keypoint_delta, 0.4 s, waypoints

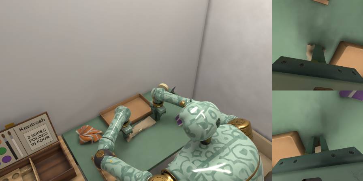R 102 1071 1008, -1 100 0, 59 1 -81, 17. L -106 1068 852, 1 100 1, -58 -1 81, 0. Base. Camera 1087, -2 64 77, 100 4 0

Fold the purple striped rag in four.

R505500503 L500501500498499503503499496 B500500500
